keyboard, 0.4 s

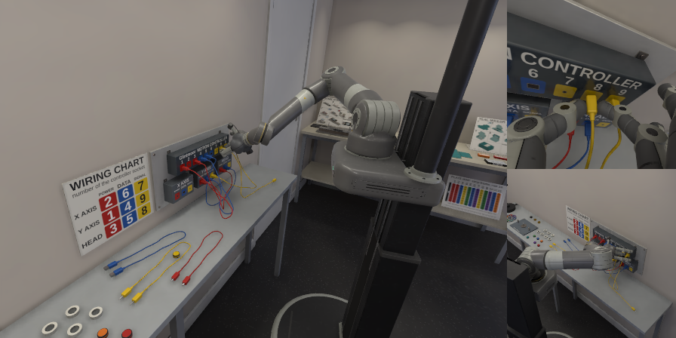R -112 454 1236, -62 49 61, 50 -35 79, 13, tips 0 -19 175, 30 96 176, 0 18 178, -30 96 176. Base. Camera 1523, 2 41 91, 100 -6 0

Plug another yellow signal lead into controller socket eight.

> d64 r16 s39 k4 e3 l6 z3 thumb 0 -3 1 index 0 15 -8 middle 0 3 0 ring 0 14 -8
